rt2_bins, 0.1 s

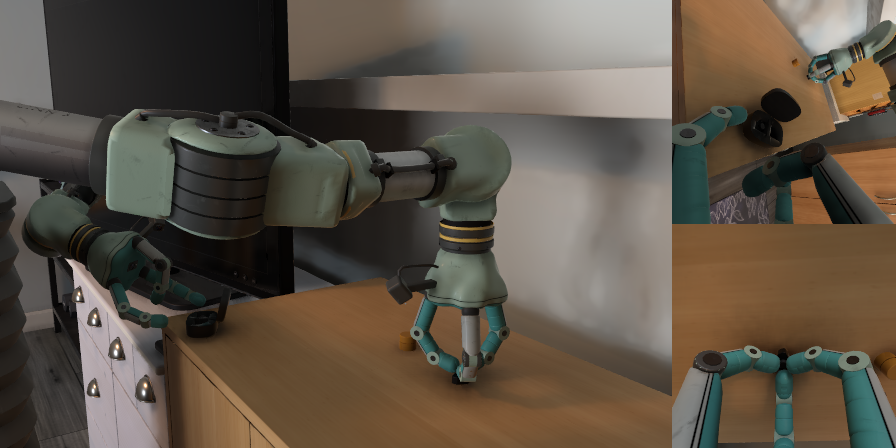R 625 -419 893, 0 0 -100, 54 84 0, 9, tips 0 -14 132, 10 6 132, -10 6 132. L 408 -81 938, 58 -74 -34, 21 -27 94, 72, tips 0 -29 102, 45 -26 146, -45 -26 146. Camera 142 -947 1215, 50 84 -20, 86 -52 -1

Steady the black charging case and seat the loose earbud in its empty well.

0 128 128 127 128 128 128 246 128 128 128 128 128 128 128 128 128 128 128 128 128 128 128 125 128 128 128 128 128 128 128 128 128
